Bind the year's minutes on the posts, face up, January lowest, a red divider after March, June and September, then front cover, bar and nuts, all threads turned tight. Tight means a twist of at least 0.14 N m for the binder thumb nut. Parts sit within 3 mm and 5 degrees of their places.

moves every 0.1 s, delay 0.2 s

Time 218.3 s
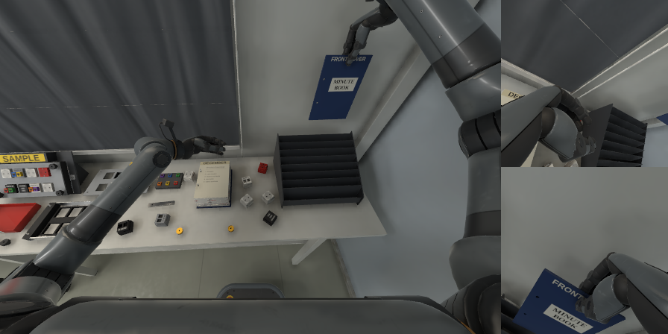C551 R575546400494600499497501600000t516538623i524551625m506553624r487556620e599539297 L474603359597526498510456411019t517471624i525436625m506436625r486435621e394599255 E500550

R456517480492500504500
R456517481492501504500
R455517481492501504500
R456517480492500503500
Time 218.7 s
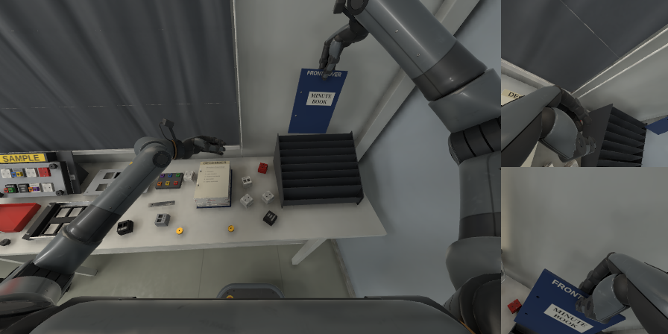C551 R556554391488599488497512599000t516538623i524551624m506553624r487556620e599543298 L474603359597526498510456411019t517471624i525436625m506436625r486435621e394598255 E500550

R456517480493500503500
R455517480493501504500
R455518480492501504500e488507507
R458522481492500504500
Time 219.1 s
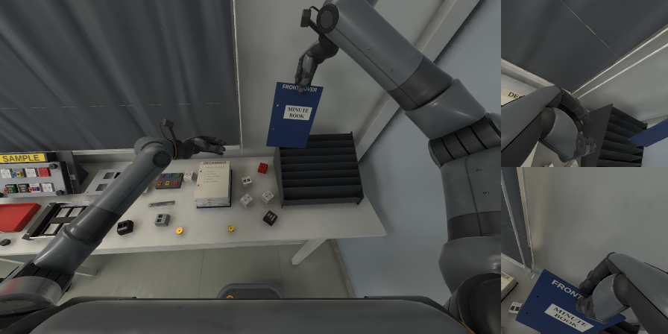C551 R537562382483596478497522597000t516538623i524551624m506553624r487556620e595548301 L474603359597526498510456411019t517471624i525436625m506436625r486435621e394598255 E500550

R462526483493500503500
R468532485494500503500
R472535488496500503500
R478536490496501502500
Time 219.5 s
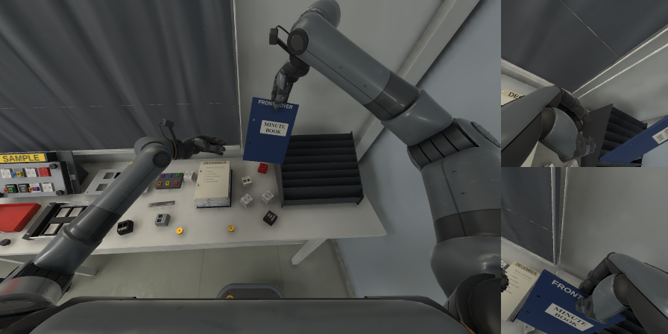C551 R518571373478592467496533594000t516538623i524551624m506553624r487556620e590552304 L474603359597526498510456411019t517471624i525436625m506436625r486435621e394598255 E500550

R482531492497501502500
R488523494498500501500
R492514496
R497506498
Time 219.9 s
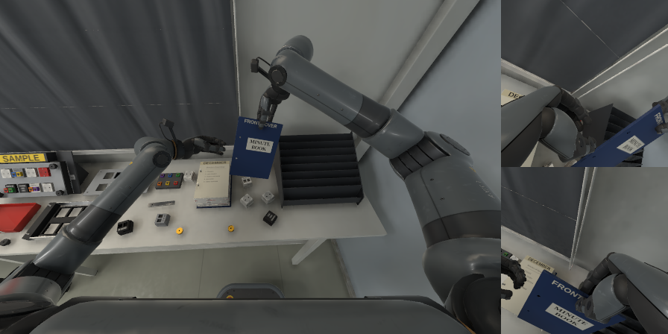C551 R508586369475589462496538592000t516538623i524551624m506553624r487556620e586560304 L474603359597526498510456411019t517471624i525436625m506436625r486435621e394598255 E500550

hold
hold
hold
Rt508532485i498480490m500493497 L505501497501496501500
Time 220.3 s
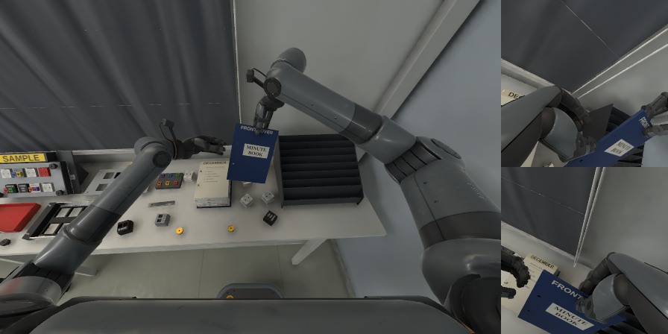C551 R506590368474589462496539592000t516538623i524551624m506553624r487556620e586562304 L474603359597526498510456411019t517471624i525436625m506436625r486435621e394598255 E500550

L511502494502493502500
L517502493502493501500
L521503494501494500500t500496500i500502500m500503500r500502500
L521503497t500494500i500504500m500505500r500504500
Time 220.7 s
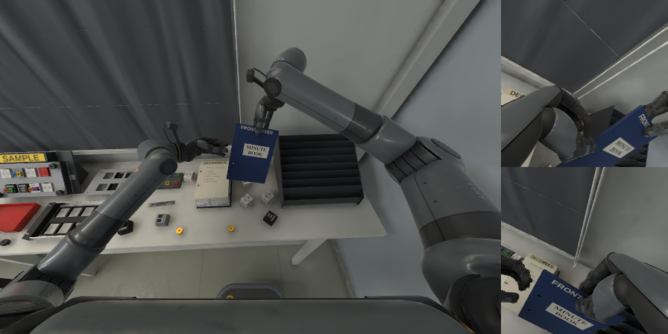C551 R506590368475589461496539592000t516538623i524551625m506553624r487556620e586562304 L477604358596528505517458411019t517471624i525436625m506436625r486435621e395600253 E500550

L517504500t500494500i500505500m500505500r500504500
L510503501t500495500i500505500m500505500r500504500
Lt500495500i500505500m500505500r500504500
Lt500495500i500505500m500505500r500504500
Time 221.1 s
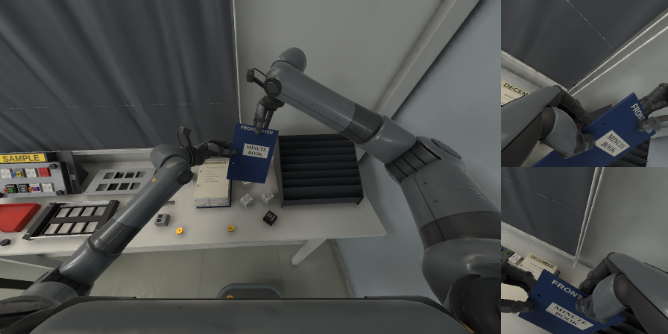C551 R506590368474589462496539592000t516538623i524551625m506553624r487556620e586562304 L485605357596527509520459411009t517466624i525440625m506441625r486439621e401605253 E500550

Rt505524489i499484492m500495497r500499500 Lt500495500i500505500m500505500r500504500
Rt502509497i500494498m500498499 Lt500500499i500505500m500500499r500504500
Rt500499500i500501500m500501500r500501500 Lt502487495i500506497m500504498r501507500
Rt500499500i500502500m500502500r500502500 Lt503474488i499511494m500507496
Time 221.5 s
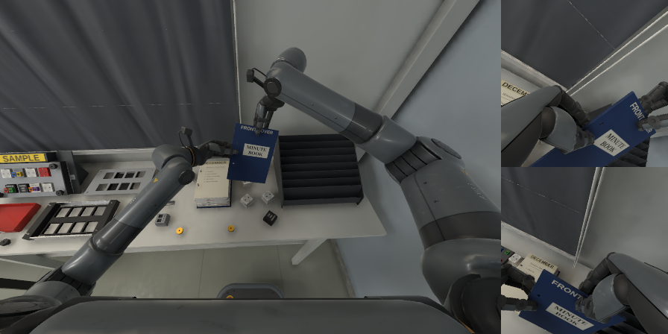C551 R506590368475589462496539592000t516537624i524551624m506553624r487556620e586562304 L485605357596527509520459411001t517463625i524445625m506445626r487444621e402606253 E500550

Rt500499500i500502500m500502500r500503500 Lt505465483i499516492m500509496r500505498
Rt500498500i500502500m500502500r500503500 Li499516492r501506497
Rt500495500i501507500m500505500r499506500 Lt505468484
Rt501496500i501511500m500507500r499506501 Li499517492m500509495
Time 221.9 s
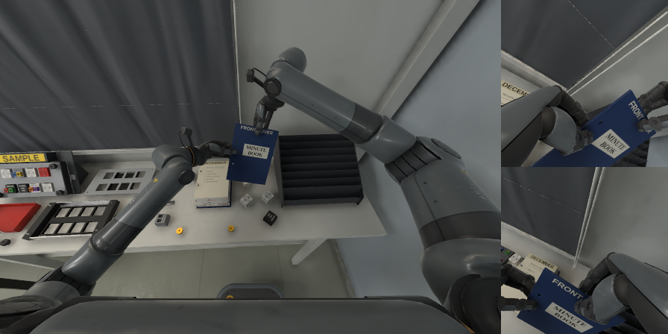C551 R506590368474589461496539592004t516535624i524555625m506556624r486558620e586562304 L485606357596527509520459411000t516460623i524446624m506446624r487446622e402606253 E500550

Ri501508499r500504501
Ri500503500r500500501
R500499500i500499500
R501496502i500498500
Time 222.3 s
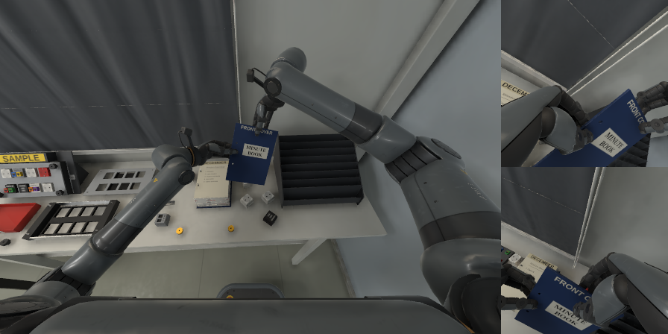C551 R506590368474589461496539592016t517531624i525564624m506563624r486564621e586562304 L485606357596527509520459411000t516460623i524445624m506446624r487447621e402606253 E500550

R502493503m500499501
R503489506499501501500
R503486508498502501500t500498500i500502500m500501500r500501499
R501491508496504502500 L497502500498500500500
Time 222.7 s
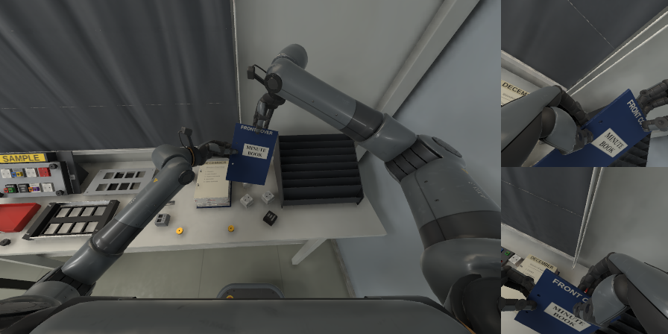C551 R506588369474589461496539592016t517531624i525563625m506563625r486563621e585561304 L485606357596527509520459411000t516460623i524445624m506446624r487447621e402606253 E500550

R499499505493507504500m500502500 L493505501496499499500
R497509502491509505500m500501500 L486509503492499497500
R496516500489511506500 L480513504488499496500
R494520498488512506500 L475516506484498495500
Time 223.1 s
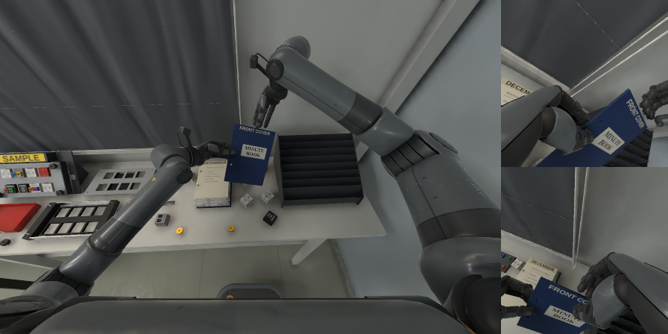C551 R506585371467584457501546589019t517529624i525565625m506564625r486564620e583559306 L483607358596527509520455413000t516460623i524445624m506446624r487448621e401605253 E500550

R494522497488512506500e498510498 L471519507482498494500i499518491m500507496
R494522497488512507500 L470520506482498493500
R494522497488512507500 L471520506482498494500
R494522497488512507500 L472519506482498494500
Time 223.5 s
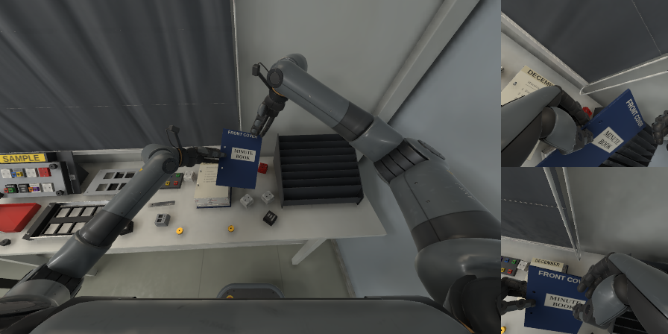C551 R503594370452572450511562578019t517529624i525565625m506565624r486564620e581564305 L472615360598520505518434427000t516460623i524445624m506446624r487448621e397602254 E500550

R494521497488512506500 L471518506482498494500
R494521497488512506500 L471520505482498494500
R494521497488512506500 L472519506483498494500
R494522497488512507500 L472519506482499494500
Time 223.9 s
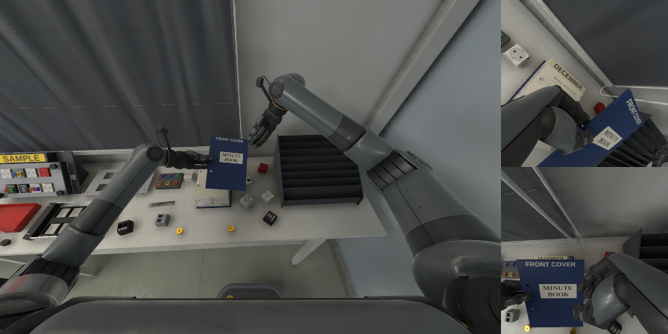C551 R500603369436557448516576563019t517529624i525565625m506565624r486564620e580570304 L459623363599512504513415449000t516460623i524445624m506446623r487448621e396599257 E500550

R494522496488512507500 L472519506482499494500
R494522496488512506500 L473519505483498495500
R493522496488512506500 L475520505484498495500t506469484m500507498
R492522496488512507500 L480520504487499496500
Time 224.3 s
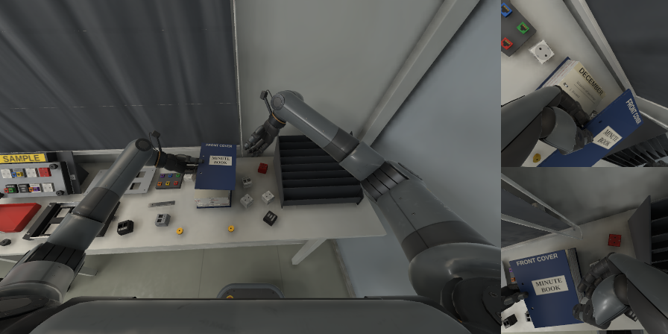C551 R497612368422540453518588545019t517529624i525565625m506565624r486564620e579577301 L447631365600504505505404473000t516460623i524445624m506446623r487448621e396597263 E500550

R492523496489512506500 L486519503491499497500
R491524496489511506500 L493515501495499499500
R489526497490510506500 L498510500
R487528497490510505500 L500505499
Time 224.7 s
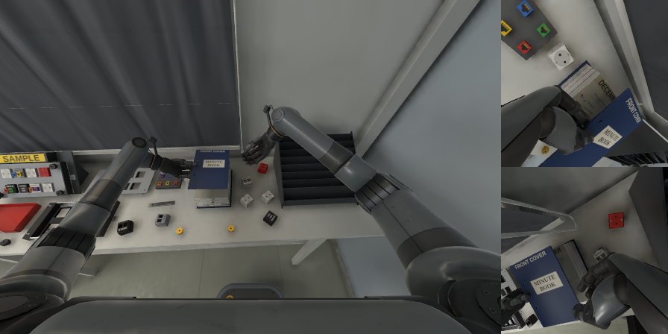C551 R493621366411525462516595525019t517529624i525565625m506565624r486564620e578584298 L439639367600499506500400490000t517460623i524445624m506446624r487448621e399595271 E500550

R485528497491510505500 L500502500
R486526498492509505500
R488523498492507504500
R492516499495505502500
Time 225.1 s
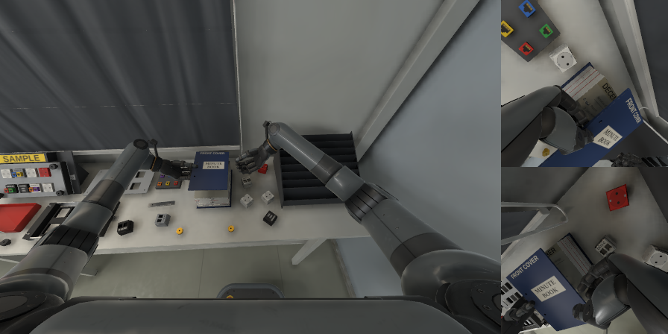C551 R486633366405512473510599509019t517529624i525565625m506565624r486564620e573590295 L439642367600500507500400491000t517460623i524445624m506446624r487448621e400596272 E500550

R495510499497504501500e498502500
hold
hold
hold
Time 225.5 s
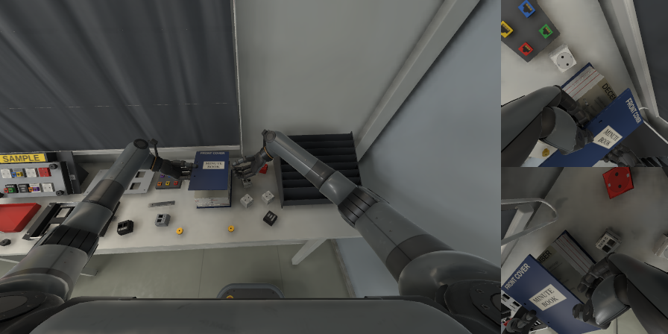C551 R483639366402507479507600501019t517529624i525565625m506565624r486564620e569593294 L439641367600500507501400491000t517460623i524445624m506446624r487448621e400596272 E500550

R500500500 Lt505469484r500505497
hold
hold
R497502501500499501500
R494506502500499502500
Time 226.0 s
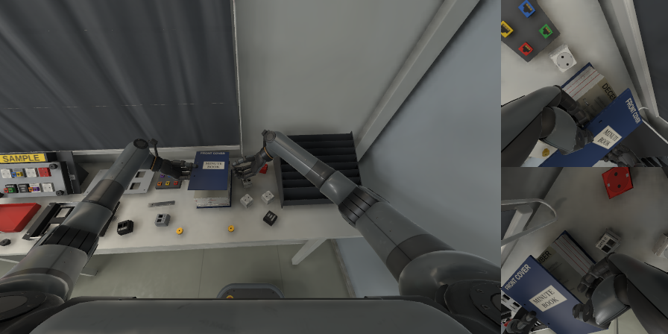C551 R483639366402507479507600501019t517529624i525565625m506565624r486564620e570593294 L439641367600500507501400491000t517460623i524445624m506447624r487449620e400596272 E500550

R490509503500499503500
R487510503500499503500
R484507502499499502500
R483503500t500503500i500497500m500497500r500498500 Lr500503498
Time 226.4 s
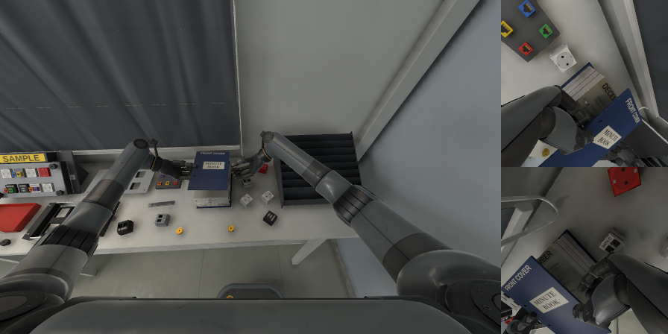C551 R481641367403504478504600501019t517529624i525565625m506565624r486564620e565593296 L439641367600500507501400491000t517460623i524445624m506447624r487449620e400596272 E500550

R484500499500500500500t500506500i500495500m500495500r500496500
R488499499m500495500
R493499499t500505500i500495500m500495500r500496500
Rt500505500i500495500m500495500r500496500
